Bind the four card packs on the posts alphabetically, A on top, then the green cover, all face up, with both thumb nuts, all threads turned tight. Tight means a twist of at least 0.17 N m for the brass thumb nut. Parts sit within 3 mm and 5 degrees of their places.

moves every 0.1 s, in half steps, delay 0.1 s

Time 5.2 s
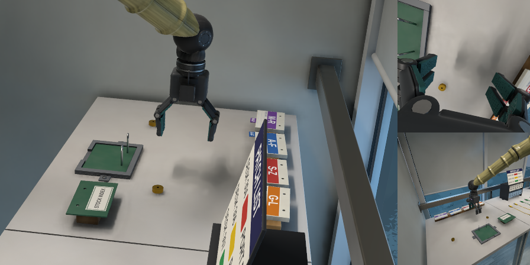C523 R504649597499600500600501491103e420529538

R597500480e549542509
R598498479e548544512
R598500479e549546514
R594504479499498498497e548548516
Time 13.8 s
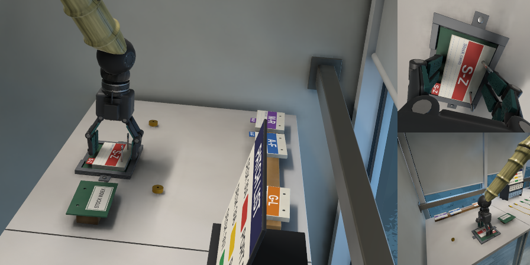C523 R460665608500600500600500490088e408517550

R514414508e456484463
R542434525500502500500e492496493
R570464546e532512523
R587488556e558522541
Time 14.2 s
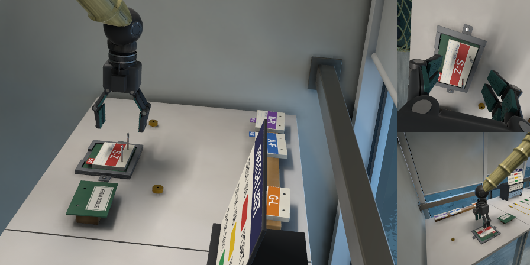C523 R466649612500600500599500489088e401514544

R590498557500500500503e563528547
R587500556e563532550
R588502558e560534549
R590502557499502498500e559536551
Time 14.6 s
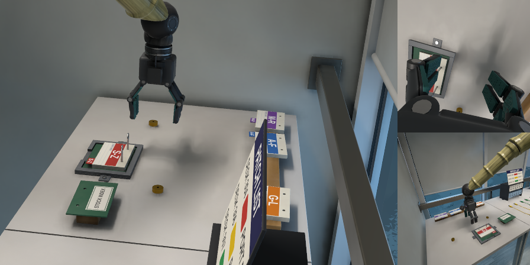C523 R485648624499600500599500490091e414520554

R589502555e556538551
R588500558e556540551
R588502558e555544552
R590502557502502499500e553546553
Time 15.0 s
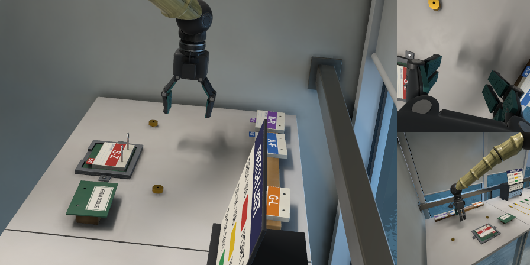C523 R505648636499600499599500489091e427529565

R589502555e551550554
R590500557e549554557
R588502558501500497503e547558558
R588502558e546562561
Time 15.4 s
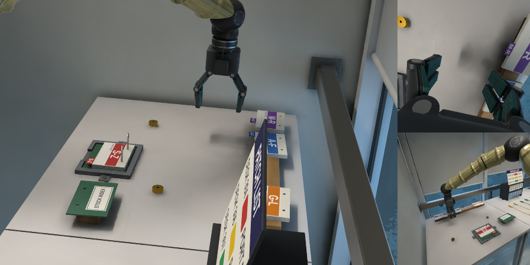C523 R524648649499600500599501488091e439540577

R590500557e545568564
R587502556499502498500e545576567
R587504556e541584571
R583512554e539592572
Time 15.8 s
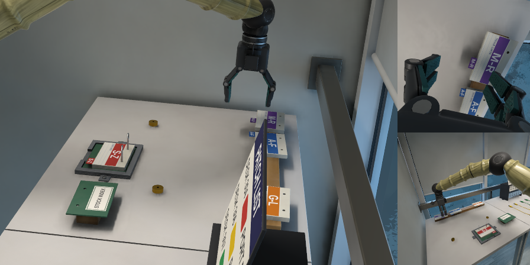C523 R544648661499600500599501487094e449555591

R576520549e535600570
R558528538
R537530525
R518516511
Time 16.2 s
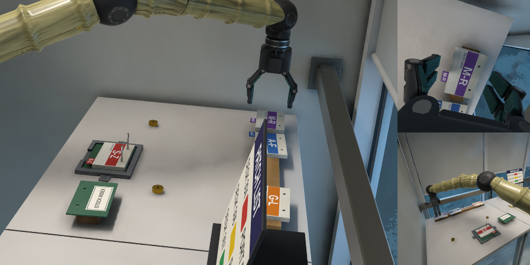C523 R557652670499600500599501487094e457577606

R506504503
R502498499501500497500
hold
R500500500
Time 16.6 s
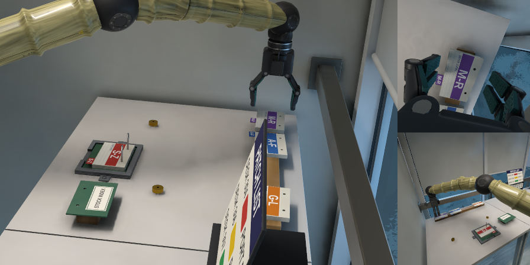C523 R560654671500600500599500487094e458581609

R498502501500500500497
R498518501
R497536502
R498540501
